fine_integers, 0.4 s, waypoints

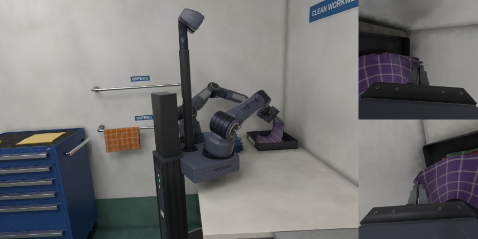R 749 79 984, 78 -19 -59, -48 42 -77, 3. L 800 194 984, 74 -29 -60, 53 -30 79, 4. Base. Camera -588 -1122 1420, 40 89 -22, 90 -43 -7
74862,7922,98417,-11502,20288,-8153,324,79951,19351,98418,19612,12241,6910,406,0,0,0

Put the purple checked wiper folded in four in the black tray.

76081,7298,96338,-11399,20086,-8329,302,81058,18769,96290,19424,12232,7075,241,1,0,0
